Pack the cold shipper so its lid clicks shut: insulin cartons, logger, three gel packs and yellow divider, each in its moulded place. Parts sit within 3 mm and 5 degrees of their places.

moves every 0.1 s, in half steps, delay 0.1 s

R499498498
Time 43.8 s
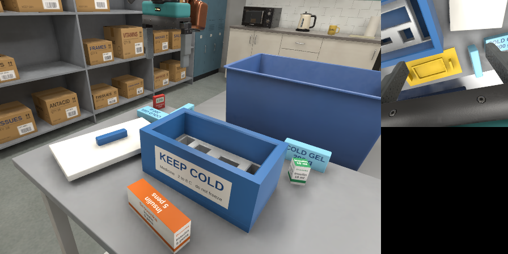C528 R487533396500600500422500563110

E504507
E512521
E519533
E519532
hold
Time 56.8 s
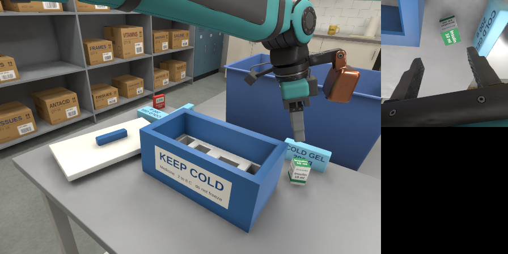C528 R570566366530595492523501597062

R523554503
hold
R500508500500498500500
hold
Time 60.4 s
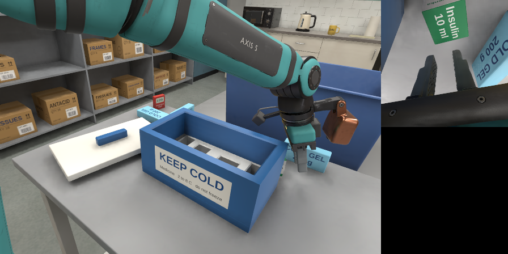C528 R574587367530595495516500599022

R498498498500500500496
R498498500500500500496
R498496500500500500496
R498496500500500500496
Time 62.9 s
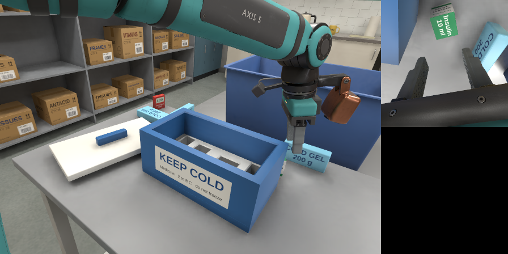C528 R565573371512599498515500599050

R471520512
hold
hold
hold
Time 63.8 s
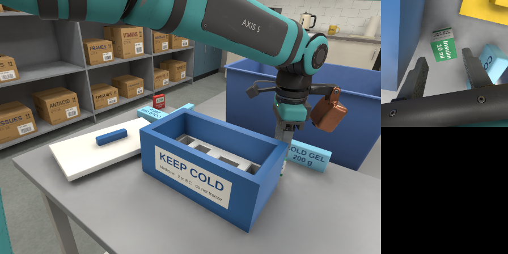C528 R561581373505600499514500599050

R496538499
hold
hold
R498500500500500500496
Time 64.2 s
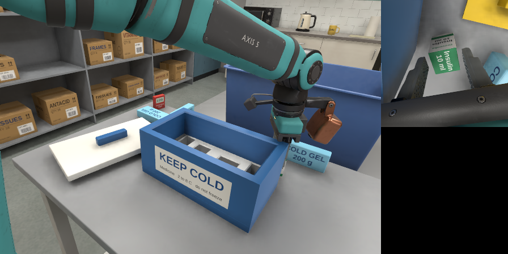C528 R561586373505600499513500599050

hold
R500498500500500500496
R498496500500500500496
R498496498500500500496
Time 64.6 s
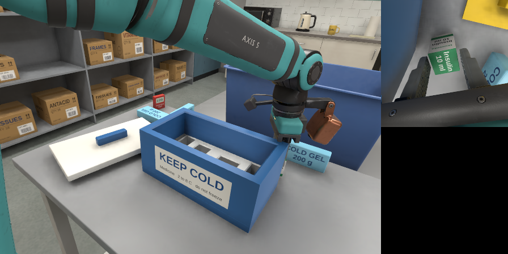C528 R561586373505600499513500599042

R498498498500500500496
R498498498500500500496
R498498500500500500496
R498498500500500500496
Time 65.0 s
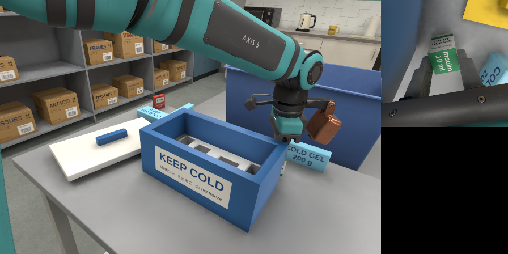C528 R561586373505600499513500599035

hold
R498498500502500500496
hold
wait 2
R498472500500496500500
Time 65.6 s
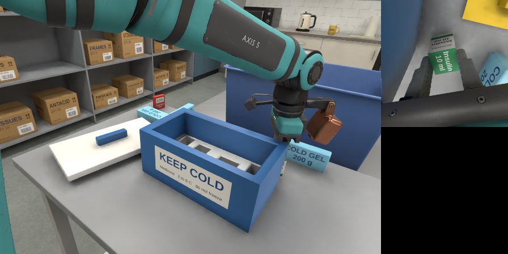C528 R561586373505600500513500599035

R498446500500488500500
R496408499500476500500
R492386499500464500500
R486372501500456500500
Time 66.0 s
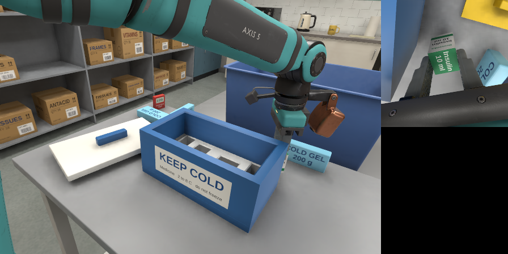C528 R561578373505600500506500600035

R480368503500452500500
R470370503500452500500
R459374504500452500500
R440384504500452500500
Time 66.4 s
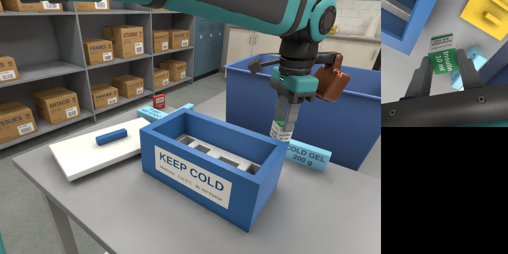C528 R558557373505600501480500598035

R420400505500452500500
R398432510500450500500
R382464512500450500500
R373498511500450500500
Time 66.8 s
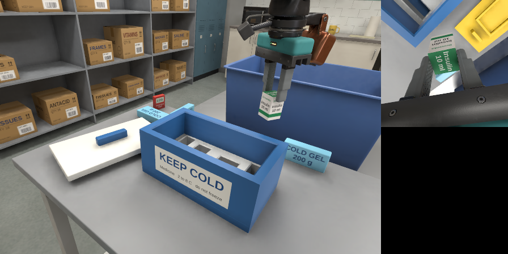C528 R546543374505600502454500589035

R372518510500452500500
R372534511502452501500
R376540511502454501500
R391534508502460501500
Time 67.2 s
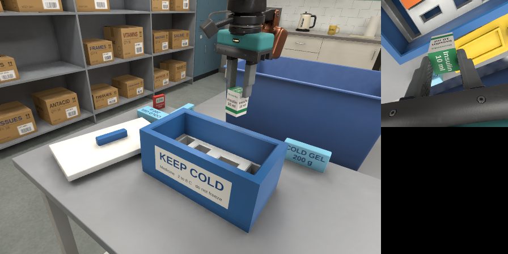C528 R525545376504600503431501573035

R415522505500468500500
R446510502500480500500
R473504501
hold
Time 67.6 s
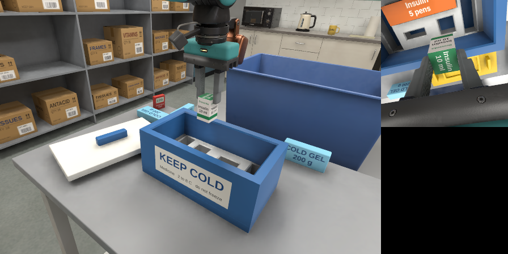C528 R512550378504600504420501560035

hold
hold
R499524498
R499550498
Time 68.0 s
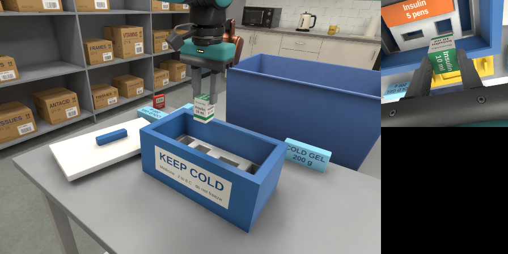C528 R512550378504600504420500559035

R498586501
R498602501
R497596500
R499576498501500502500
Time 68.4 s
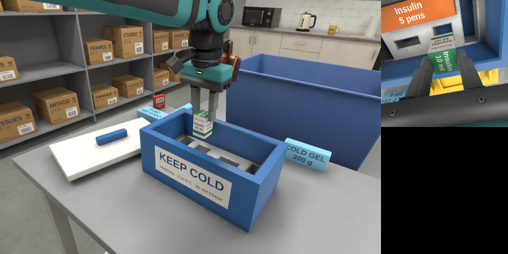C528 R512565378503600504420500559035

R498554497
R499542498
R499544498
R499546498
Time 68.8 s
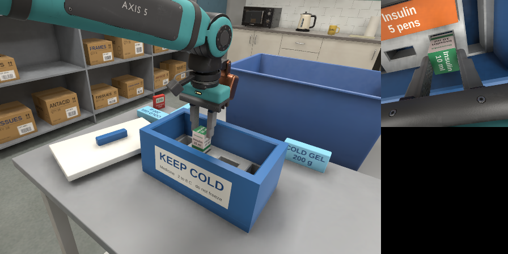C528 R512574378503600504420500559035

R499548498
R499542498
R499526498
hold
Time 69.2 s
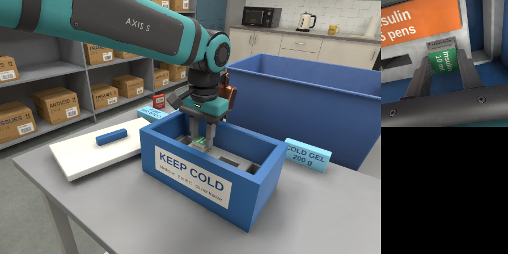C528 R512581378503600504420500559035

R499502498
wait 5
R502500499
hold
hold
R499500498500500500510
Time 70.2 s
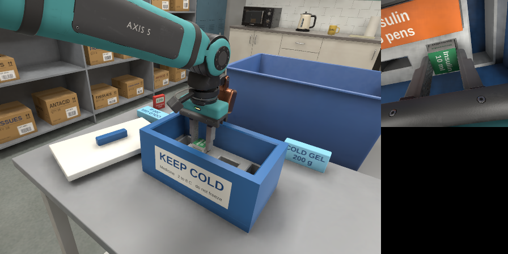C528 R512581378503600504420500559035

R499500498499500498505
hold
hold
R499482498500500500500
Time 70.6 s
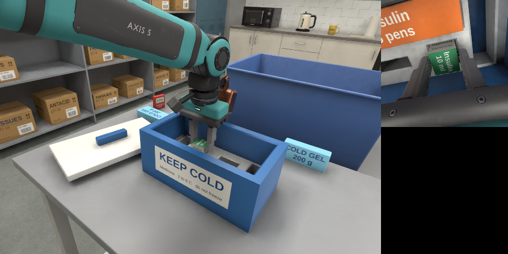C528 R512582378503600504420500559040

R499454498
R497416500
R497384500500498500500
R494372515503488498536
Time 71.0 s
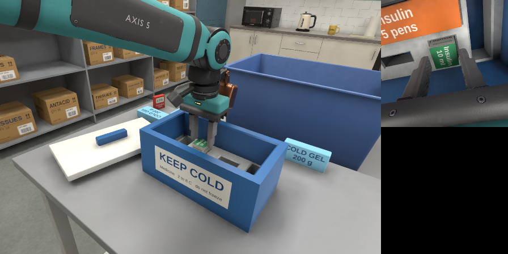C528 R512574378503600504420500559040

R484380542508474497500
R469410574511460495500
R458448603511454495500
R449484620513450495500
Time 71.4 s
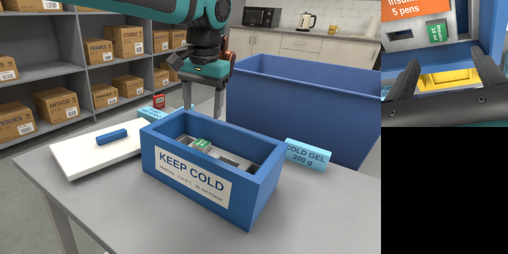C528 R509556385504600508412500547076

R448508629513450496500
R446522631516450496500
R446530630516450497500
R445536630516450498500
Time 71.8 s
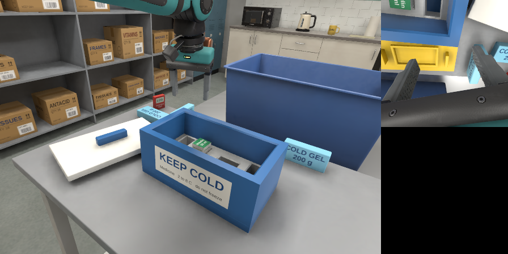C528 R501557405504599516402500522076

R444538628516448499500
R444538627516450500500
R443538626516450503500
R444540626516450505500
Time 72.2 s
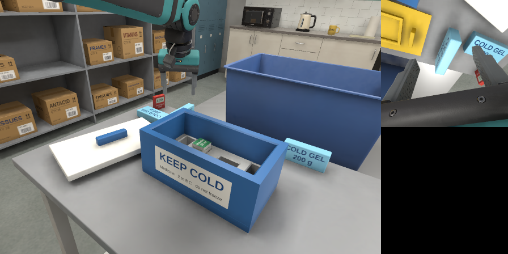C528 R492563426499597524400501493076

R443540627516448506500
R444538626515448505500
R442538626515450506500
R442534626515450507500
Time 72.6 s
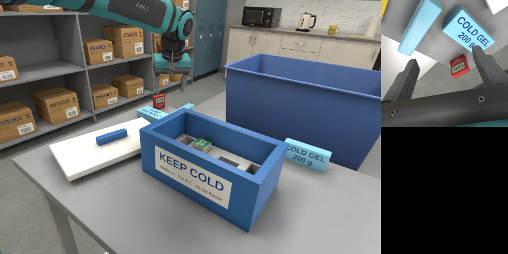C528 R483569446489595530406500466076

R443530626514450508500
R446522616512454508500
R455516599510460506500
R465508570508472506500
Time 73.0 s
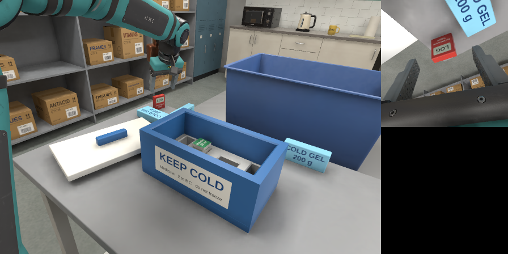C528 R474574466477592531419500442076

R481502538
R493498515503494503500
hold
hold
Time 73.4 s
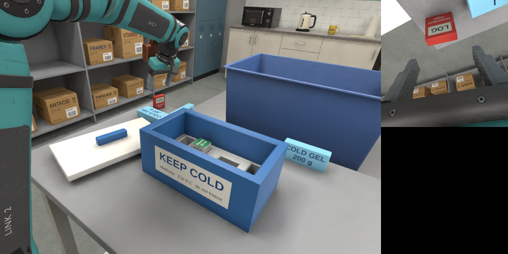C528 R471575473473591532424500434076

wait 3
R501496496
hold
hold
R503512497
R503530497500498500500
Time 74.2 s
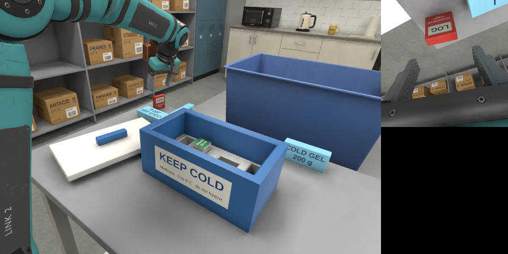C528 R471575473473591532424500434076

R501546498
R501552498
R500546497
R500536497
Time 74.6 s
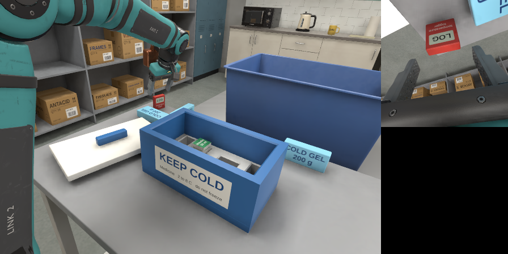C528 R471582473472591531425500434076

R500522497
hold
hold
R500498497501500501494
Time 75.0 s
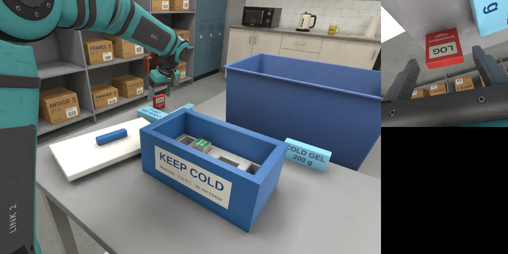C528 R471586473472591531425500434076

hold
R500496497500500500494
hold
R500496497500500500494
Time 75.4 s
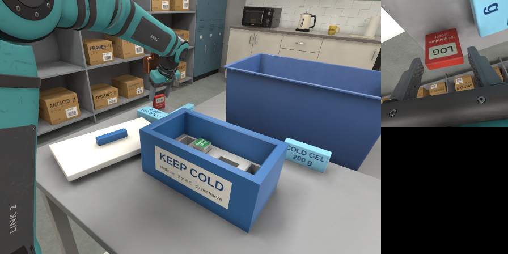C528 R471586473472591531425500434064

hold
R500498497500500500494
hold
R501496499500500500494
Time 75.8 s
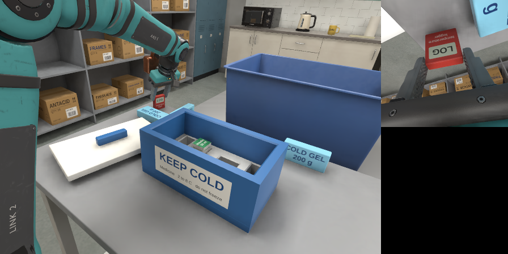C528 R471586473472591531425500434052

R501496499
R501496499500500500494
hold
hold
R502470494500504500500
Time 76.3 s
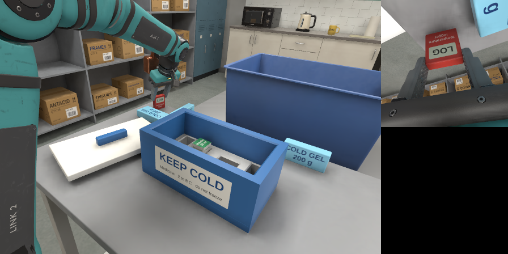C528 R471586473472591531425500434049

R506442487501512501500
R520412462503524500500
R534400435501534498500
R549404409500540500500
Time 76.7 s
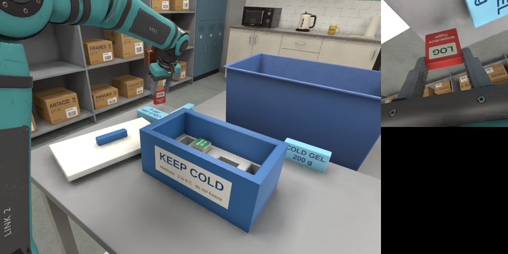C528 R474576469475591534419500442049

R557414393500544500500
R562430383500544500500
R566440376500544500500
R566446374500544500500
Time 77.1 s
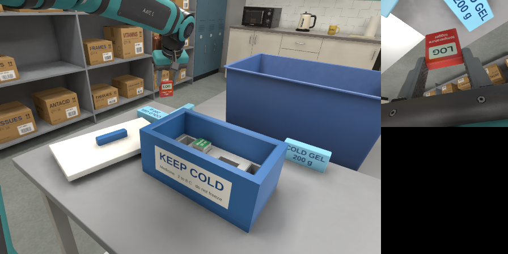C528 R483564451484590539407500463049

R568452372498544499500
R568456371499546497500
R569460369499544498500
R569464367498544498500
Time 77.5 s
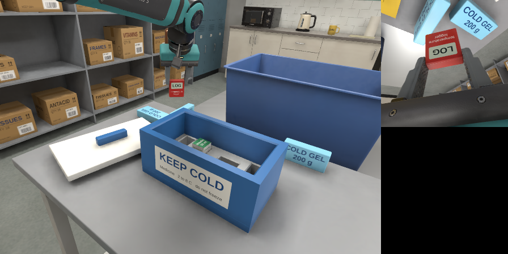C528 R494557431494591542401500487049

R570466366500544500500
R569470367498546500500
R569472367500546500500
R569476366498546498500
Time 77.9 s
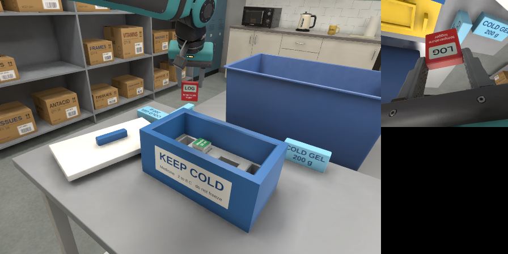C528 R506552410504591542401499512049

R570478365498544498500
R568482363498544498500
R571484363498544499500
R570488363499546498500
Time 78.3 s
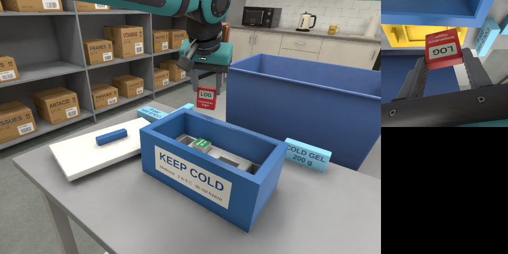C528 R517549388515591540407499536049

R569494367499544498500
R559502385499538498500
R547510409497530499500
R527512444497520499500
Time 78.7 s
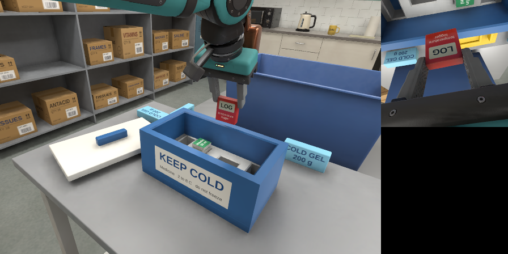C528 R527549369523590536417499555049

hold
R503502490
hold
hold
hold
